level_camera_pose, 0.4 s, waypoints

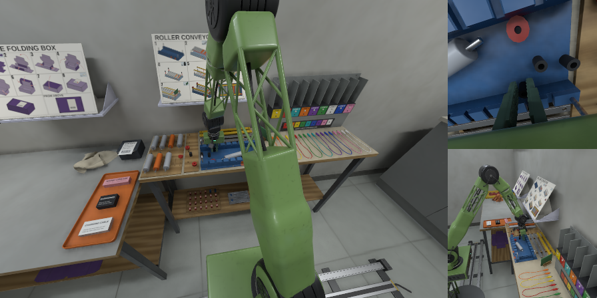R -57 617 677, -1 99 10, -99 0 -14, 17. Base. Camera 627, 0 66 75, 100 0 0
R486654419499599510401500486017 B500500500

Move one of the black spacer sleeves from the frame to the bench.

R521639413502599511403500525008
